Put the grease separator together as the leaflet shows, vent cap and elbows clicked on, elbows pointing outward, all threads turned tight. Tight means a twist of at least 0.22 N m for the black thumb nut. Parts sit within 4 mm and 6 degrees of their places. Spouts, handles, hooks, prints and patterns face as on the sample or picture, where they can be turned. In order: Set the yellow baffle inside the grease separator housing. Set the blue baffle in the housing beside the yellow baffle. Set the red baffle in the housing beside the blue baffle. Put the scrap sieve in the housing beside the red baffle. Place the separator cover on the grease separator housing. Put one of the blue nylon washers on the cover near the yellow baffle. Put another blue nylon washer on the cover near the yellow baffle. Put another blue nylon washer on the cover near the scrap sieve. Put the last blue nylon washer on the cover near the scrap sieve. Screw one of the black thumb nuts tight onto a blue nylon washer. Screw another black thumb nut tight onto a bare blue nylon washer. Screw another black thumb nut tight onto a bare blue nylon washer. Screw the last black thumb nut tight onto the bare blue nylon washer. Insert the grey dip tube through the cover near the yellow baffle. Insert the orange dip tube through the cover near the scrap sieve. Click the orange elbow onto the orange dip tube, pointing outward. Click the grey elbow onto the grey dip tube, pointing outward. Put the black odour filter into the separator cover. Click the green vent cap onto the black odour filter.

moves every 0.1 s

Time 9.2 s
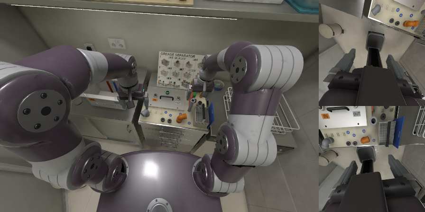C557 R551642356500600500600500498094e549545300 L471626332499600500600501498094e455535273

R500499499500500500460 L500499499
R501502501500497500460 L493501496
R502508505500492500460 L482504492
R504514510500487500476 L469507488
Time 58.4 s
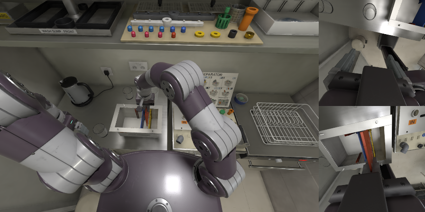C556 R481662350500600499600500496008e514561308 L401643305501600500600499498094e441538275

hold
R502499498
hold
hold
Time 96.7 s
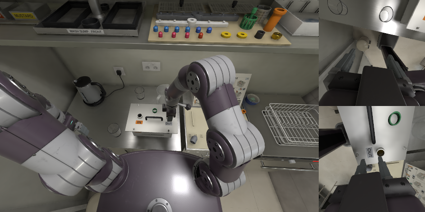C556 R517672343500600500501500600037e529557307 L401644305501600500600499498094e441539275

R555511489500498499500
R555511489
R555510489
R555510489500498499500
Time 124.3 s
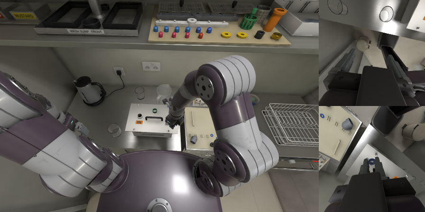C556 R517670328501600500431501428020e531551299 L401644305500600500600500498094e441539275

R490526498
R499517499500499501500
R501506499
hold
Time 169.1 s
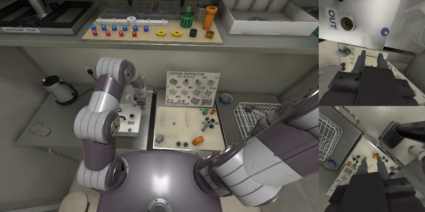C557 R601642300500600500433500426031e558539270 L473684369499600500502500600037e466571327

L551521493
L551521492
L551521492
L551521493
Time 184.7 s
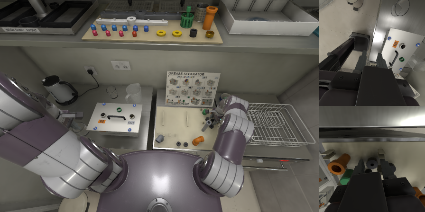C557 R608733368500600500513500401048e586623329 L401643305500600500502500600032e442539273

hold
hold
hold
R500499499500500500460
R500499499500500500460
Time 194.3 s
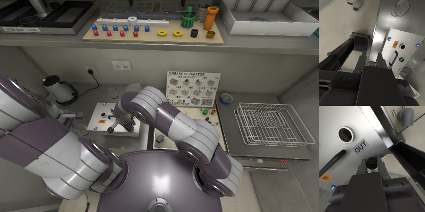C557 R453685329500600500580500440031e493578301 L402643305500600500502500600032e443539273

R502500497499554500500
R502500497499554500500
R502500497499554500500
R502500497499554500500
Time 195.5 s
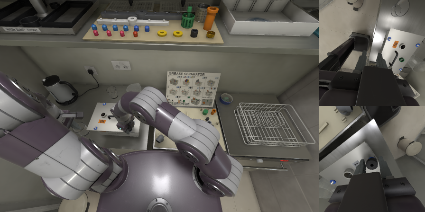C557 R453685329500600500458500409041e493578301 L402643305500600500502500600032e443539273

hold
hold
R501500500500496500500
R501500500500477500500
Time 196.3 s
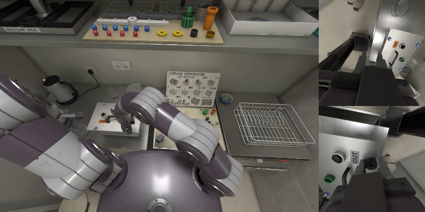C556 R453685329500600500529500404041e492578301 L402643305500600500502500600032e443539274

R501499499500443500500
R502499499500443501500
R501499500500443501500
R501499500500444500500
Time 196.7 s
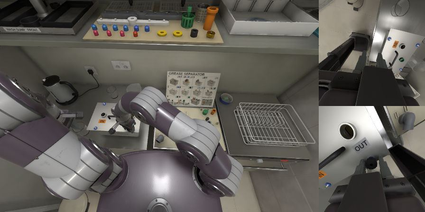C556 R453685329500600500594500466041e493578301 L402643305500600500502500600032e443539274

R501499499500444500500
R501500499500443500500
R502500499500443500500
R502499500500443500500
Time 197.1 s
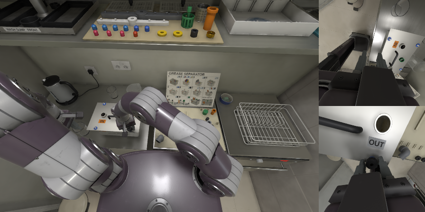C556 R453685329500600500589500546041e493578301 L402643305500600500502500600032e443539274

R501499500500444500500
R501499499500444500500
R501499499500443500500
R501499499500444501500
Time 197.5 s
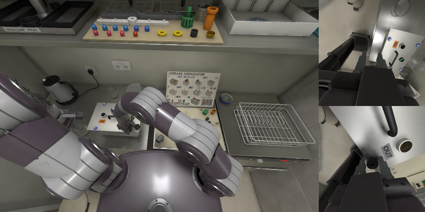C556 R453685329500600500527500596041e493578301 L402643305500600500502500600032e443539274

R501499500500444501500
R501499500500444500500
R501499500500443500500
R501500499500443500500
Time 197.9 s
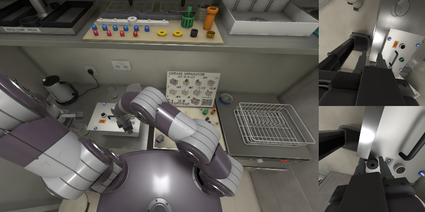C556 R453685329500600499448500585041e493579301 L402643305500600500502500600032e443539274

R501500499500443500500
R501499499500444501500
R501499499500444501500
R501499499501443501500
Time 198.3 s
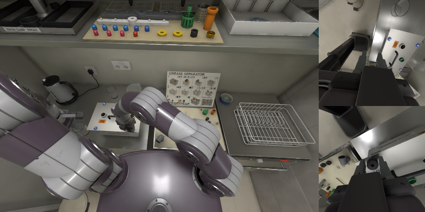C556 R453685329500600499405500530041e493579301 L402643305500600500502500600032e443539274

R501499499501443500500
R501499499500443500500
R501499499500447500500
R501499500500466501500
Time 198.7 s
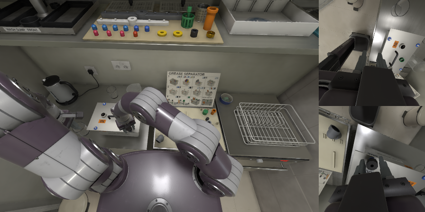C556 R453685329500600500416500446041e493579301 L402643305500600500502500600032e443539274

hold
hold
hold
R501500499500500500460
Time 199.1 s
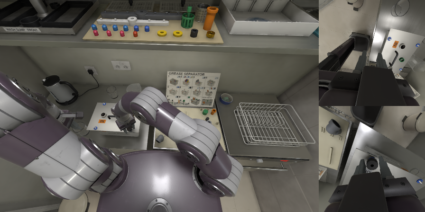C556 R453685329500600500418500442038e493578301 L402643305500600500502500600032e443539274

hold
hold
hold
R501499499500513500500
R501499499500535500500
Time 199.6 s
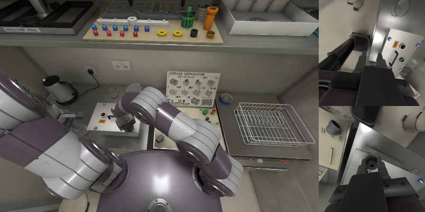C556 R453685329500600500415500448031e493578301 L402643305500600500502500600032e443539274

R501500499500550499500
R501500499500556499500
R502500499500557499500
R502500499500556499500
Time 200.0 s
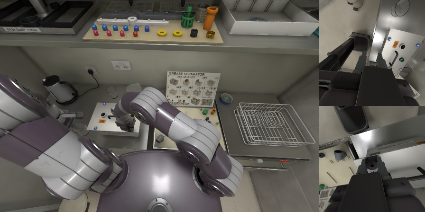C556 R452685329500600500402499522031e493579301 L402643305500600500502500600032e443539274

R502500499500556499500
R503500499499557499500
R503500499499557500500
R503500498499557499500
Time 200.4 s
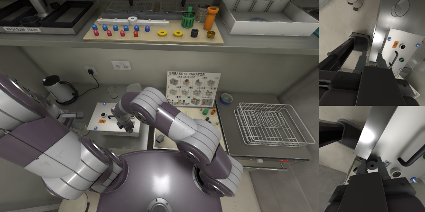C556 R453685329499600501449499586031e493578301 L402643305500600500502500600032e443539274

R503500498499557499500
R503500498499557500500
R503500498499557500500
R503500497499557500500
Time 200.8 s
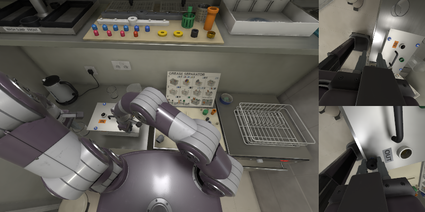C557 R453685329500600501529499596031e493579301 L402643305500600500502500600032e443539273

R503500497499557500500
R503500497499556500500
R503500496499557500500
R503500496499557500500
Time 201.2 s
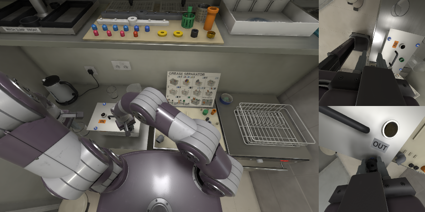C557 R453685329500600501590499544031e493579301 L402643305500600500502500600032e443539273

R502500496499557500500
R502500496499556500500
R502500496499557500500
R502500496500557500500
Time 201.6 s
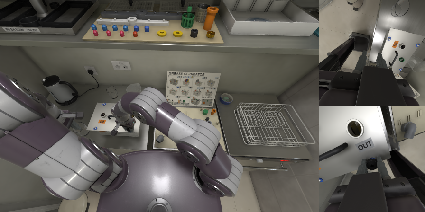C557 R453685329500600500593500464031e493579301 L402643305500600500502500600032e443539273

R501500496500557500500
R501500496500557500500
R501500497500557500500
R501500497500557500500
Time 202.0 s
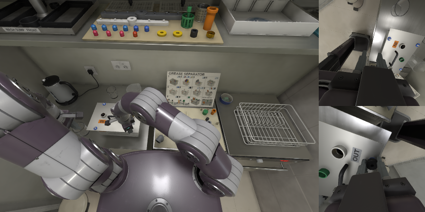C557 R453685329500600500546500411031e492579301 L402643305500600500502500600032e443539273

R500500497500557500500
R500500497500556500500
R500500498500544500500
R500500498500522500500
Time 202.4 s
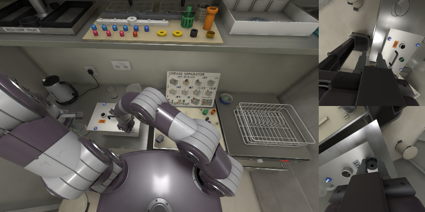C557 R452686329500600500463500407031e492579301 L402643305500600500502500600032e442539273

R500500498500507500500
hold
hold
R500500498500499500510
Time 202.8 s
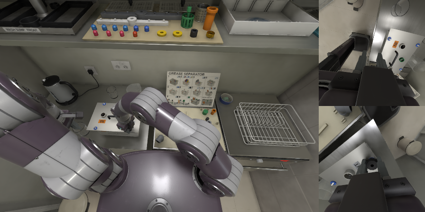C557 R452686329500600500457500410031e492579301 L402643305500600500502500600032e442539274

hold
hold
R501499499
R502499500501488500500
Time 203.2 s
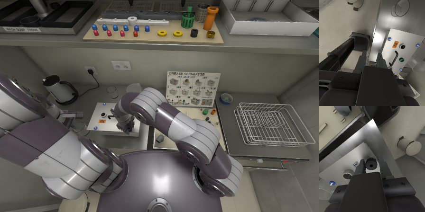C556 R453686329500600499457500410041e493579301 L402643305500600500502500600032e443539274

R502499500500466500500
R501499499500450501500
R501499499500444501500
R501499499500443500500e497497501 Le499501501
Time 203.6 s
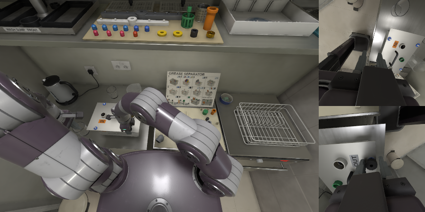C556 R453686329500600500517500402041e493579301 L402643305500600500502500600032e443539274

R501499499500443500500
R501499499500443500500
R501499499500444501500
R501499499500444501500
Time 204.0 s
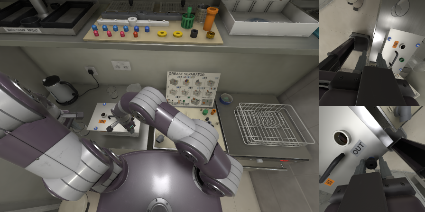C556 R453686329500600500584500446041e492578301 L402644305500600500502500600032e443540274

R502499500500443500500
R502499500500443500500
R501499499500443500500
R501500499500443500500
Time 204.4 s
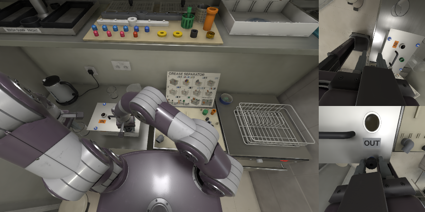C556 R453686329500600500597500525041e492578301 L402644305500600500502500600032e443540274

R501499500500443500500
R501499500500444500500
R501499500500444501500
R501499499500443501500
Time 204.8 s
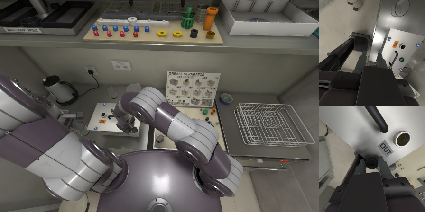C556 R453686329500600500548500588041e492579302 L402644305500600500502500600032e443540274

R501499499500443500500
R501499499500443500500
R501500500500443500500
R501500500500443500500
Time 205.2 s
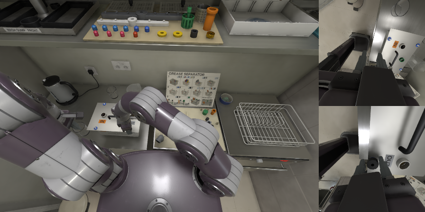C556 R453686329500600499468501595041e492579302 L402644305500600500502500600032e443540274

R501499499500443501500
R501499499500444501500
R501499499501444500500
R501499499501443500500
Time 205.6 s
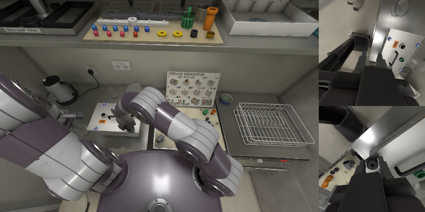C556 R453686329500600500409500541041e492579301 L402644305500600500502500600032e443540274

R501499499500443501500
R501500499500444501500
R501499499500443500500
R501499499500455500500
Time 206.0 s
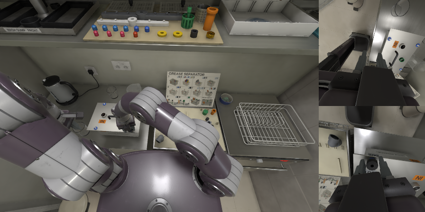C556 R453686329500600500408500461041e492579301 L402644305500600500502500600032e443540274

R501499499500477500500
hold
hold
R501499500500501500460
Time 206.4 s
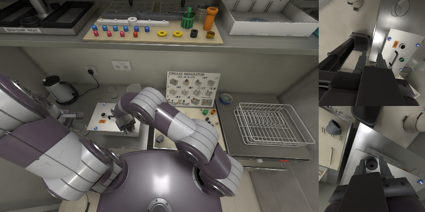C556 R453686329500600500418500443041e492579301 L402644305500600500502500600032e443540274

hold
hold
hold
R501499499500504501500
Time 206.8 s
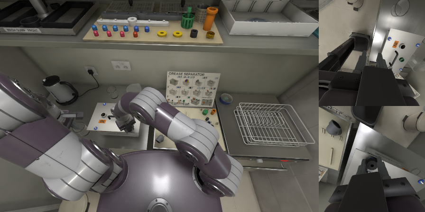C556 R453686329501600500418500443031e492579301 L402644305500600500502500600032e443540274

R501500499500523501500
R501500499500543500500
R501500499500554500500
R501500499500557500500
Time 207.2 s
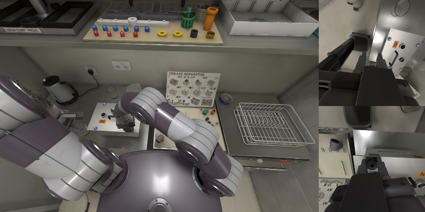C556 R453686329500600500400500491031e492579302 L402644305500600500502500600032e443540274

R502500499500557500500
R502500499500556500500
R502500499500556500500
R503500499500557500500
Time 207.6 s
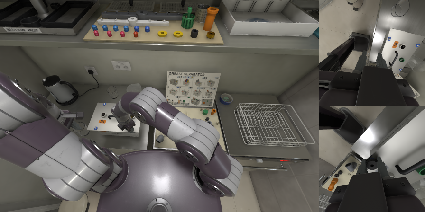C556 R453686329500600500426500567031e493579301 L402644305500600500502500600032e443540273

R503500499500557500500
R503500498500556499500
R503500498500557499500
R503500498500557499500
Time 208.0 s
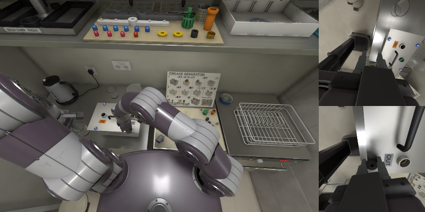C557 R453686329499600500489500599031e493579301 L402644305500600500502500600032e443540273

R503500498500556499500
R503500497500556499500
R503500497500557499500
R503500497500557499500
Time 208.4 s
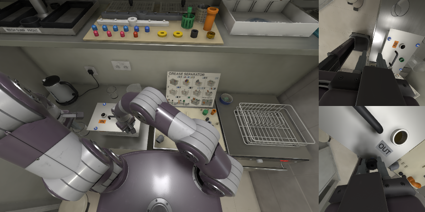C557 R452686329499600500565500576031e493579301 L402644305500600500502500600032e443540273

R503500496499556499500
R503500496499557499500
R502500496499557499500
R502500496499557499500
